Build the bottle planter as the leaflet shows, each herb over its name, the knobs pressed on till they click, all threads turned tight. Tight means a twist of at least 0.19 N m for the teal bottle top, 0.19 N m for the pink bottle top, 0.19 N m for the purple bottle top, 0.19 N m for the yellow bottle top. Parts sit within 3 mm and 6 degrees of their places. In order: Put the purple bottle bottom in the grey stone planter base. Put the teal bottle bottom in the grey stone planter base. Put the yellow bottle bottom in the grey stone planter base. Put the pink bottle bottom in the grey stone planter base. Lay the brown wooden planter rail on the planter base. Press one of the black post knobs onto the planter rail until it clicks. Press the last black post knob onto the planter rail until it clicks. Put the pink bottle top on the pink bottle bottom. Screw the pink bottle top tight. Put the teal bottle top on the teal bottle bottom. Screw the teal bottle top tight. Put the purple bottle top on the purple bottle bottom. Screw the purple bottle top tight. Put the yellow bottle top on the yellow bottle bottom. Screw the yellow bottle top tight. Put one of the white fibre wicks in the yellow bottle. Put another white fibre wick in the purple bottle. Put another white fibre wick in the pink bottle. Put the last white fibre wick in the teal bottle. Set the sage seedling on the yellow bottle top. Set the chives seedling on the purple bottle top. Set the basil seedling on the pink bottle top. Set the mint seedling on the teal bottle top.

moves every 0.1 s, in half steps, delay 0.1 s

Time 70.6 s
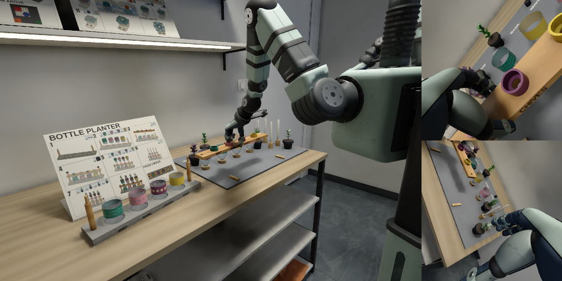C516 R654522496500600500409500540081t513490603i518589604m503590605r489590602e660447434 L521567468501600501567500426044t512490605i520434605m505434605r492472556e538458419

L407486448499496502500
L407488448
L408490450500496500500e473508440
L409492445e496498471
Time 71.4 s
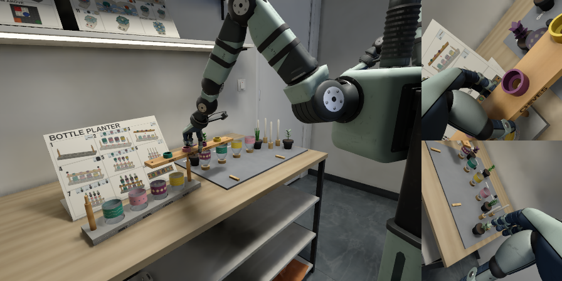C516 R654522496500600500409500540081t513490603i518589604m503590605r489590602e660447434 L477564445501600501571500430044t512490605i520434605m505434605r492472556e525459398

L410496436502496501500e481520528
L414496434e474528528
L418498432500496500500e466534521
L421500431e460536499
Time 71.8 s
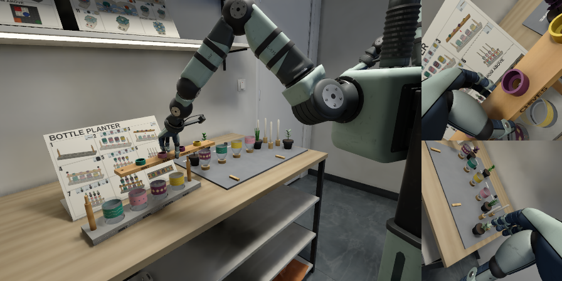C516 R654521496500600500409500540081t513490603i518589604m503590605r489590602e660447434 L460564433501600501573500432044t512490605i520434605m505434605r492472556e521463402

L426504428502496501500e456542487
L434508426e457542478
L456512443499498502500e466534475
L479516464499498502500
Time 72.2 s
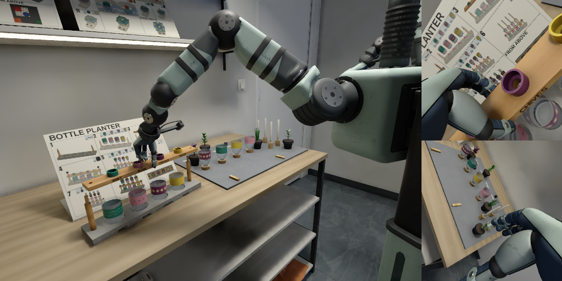C516 R653521496500600500409500540081t513490603i518589604m503590605r489590602e660447434 L444566418501600502575501433044t512490605i520434605m505434605r492472556e512471400

L495510482
hold
hold
hold
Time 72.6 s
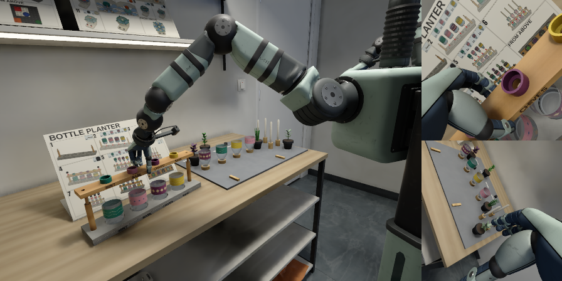C516 R654521496500600500409500540081t513490603i518589604m503590605r489590602e660447435 L442568415500600501575501434044t512490605i520434605m505434605r492472556e510474397

hold
hold
L504496498
L506496499
